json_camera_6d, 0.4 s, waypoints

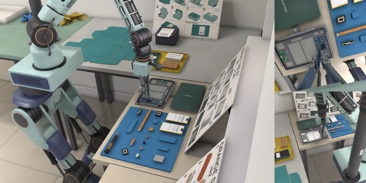R 40 8 1433, 8 81 58, -39 56 -73, 5. Base. Camera 1642, -8 -82 -57
{"arm": {"position": [0.040, 0.008, 1.433], "rotation": [0.918, 0.164, -0.362, -0.388, 0.559, -0.733], "gripper": 0.005}, "base": [0.000, 0.000, 0.000]}

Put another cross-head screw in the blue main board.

{"arm": {"position": [0.040, 0.009, 1.434], "rotation": [0.918, 0.164, -0.362, -0.388, 0.559, -0.733], "gripper": 0.008}, "base": [0.000, 0.000, 0.000]}
